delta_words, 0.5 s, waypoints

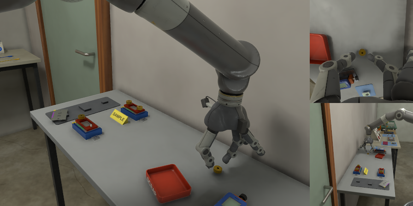R 199 407 538, 0 100 -1, 92 0 39, 33, tips 0 -29 176, 30 125 157, 0 27 178, -30 125 157. Camera 457, 2 41 91, 100 -4 0

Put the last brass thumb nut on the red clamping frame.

R right 2 down 26 away 1 tipaway 0 open 1t500501500i500499501m500500500r500500500
